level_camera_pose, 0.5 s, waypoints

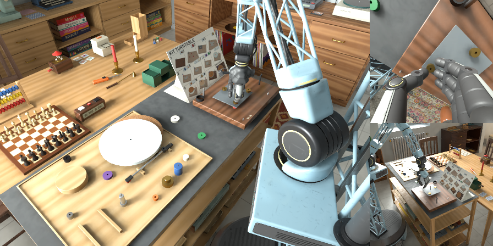R 251 772 1053, 1 100 3, 6 -3 100, 12, tips 0 -19 176, 30 16 178, 0 16 178, -30 20 181. Base. Camera 1709, -1 67 74, 100 1 0
R563693513501600503506497600012t500500500i500500500m500500500r500500500 B500500500

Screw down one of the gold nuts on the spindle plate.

R563698513500600504567497574013m500501501r500496498
